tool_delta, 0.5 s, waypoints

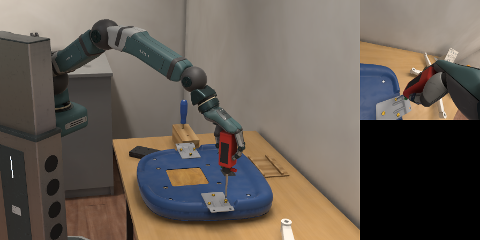R 156 557 1265, 4 100 1, 79 -3 -61, 36, tips 16 20 124, 22 70 125, 4 72 125. Base. Camera 787, 1 34 94, 100 -3 0

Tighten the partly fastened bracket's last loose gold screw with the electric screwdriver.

R500500506501499500484t503537486i498475491m500486495 B501500500
